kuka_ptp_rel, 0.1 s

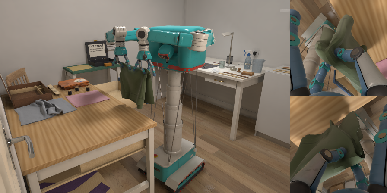R joints 85 27 -59 81 85 -103 -113, 486 -57 1080, 1 0 -100, -100 -3 -1, 5, tips 0 9 118, 83 0 119, 0 27 121, -75 0 122. L joints 84 43 -64 91 -89 97 65, 486 147 1075, 0 0 -100, 100 2 0, 2, tips 0 -1 119, 75 0 122, 0 -17 120, -85 0 118. Torso joints 504. Base. Camera 1348 997 1383, -67 -66 -35, -70 72 -2

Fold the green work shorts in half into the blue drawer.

R: GRIP(0.0)
L: GRIP(0.0)
SET_base({forward -4.3, left -0.9, turn_left 0.84})
